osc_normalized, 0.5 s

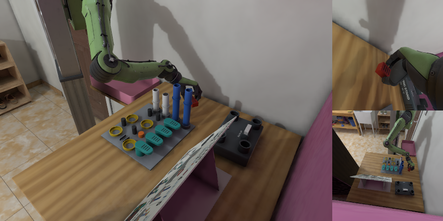R 393 -451 64, 12 -36 -92, 99 -8 15, 28, tips 14 24 124, 23 67 125, 6 67 125, -10 42 56. Base. Camera -123 -1153 662, 37 70 -61, 89 -46 0

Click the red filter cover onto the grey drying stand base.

[0.100, -0.050, 0.140, -0.047, -0.018, -0.141, 0.72, 0.000, 0.000, 0.000, 0.000, 0.000, 0.000, 0.000, 0.000, 0.000, 0.000, 0.000, 0.000, 0.000, 0.000, 0.000]
